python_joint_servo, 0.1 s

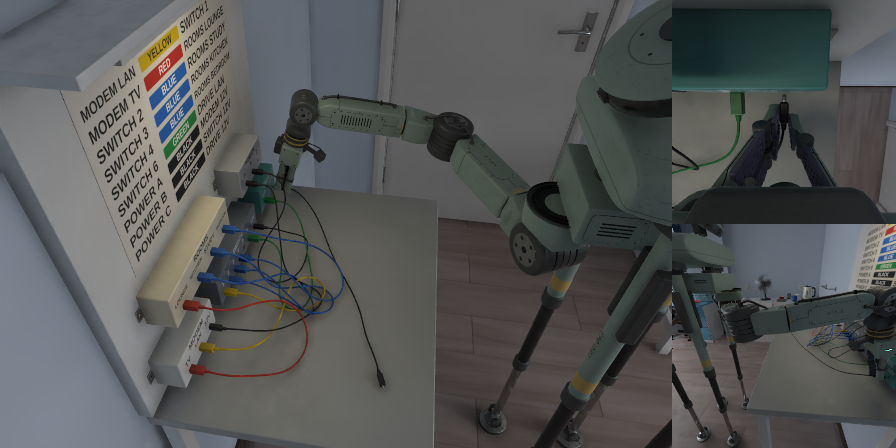R joints 62 96 -82 71 91 -84 10, 845 -278 85, 27 0 -96, 0 -100 0, 11. Torso joints 599. Base. Camera 530 758 894, 12 -74 -67, -99 -16 0
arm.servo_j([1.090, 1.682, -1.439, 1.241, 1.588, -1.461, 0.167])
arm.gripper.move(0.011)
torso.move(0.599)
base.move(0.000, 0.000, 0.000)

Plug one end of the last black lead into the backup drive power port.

arm.servo_j([1.074, 1.681, -1.440, 1.217, 1.584, -1.460, 0.158])
arm.gripper.move(0.000)
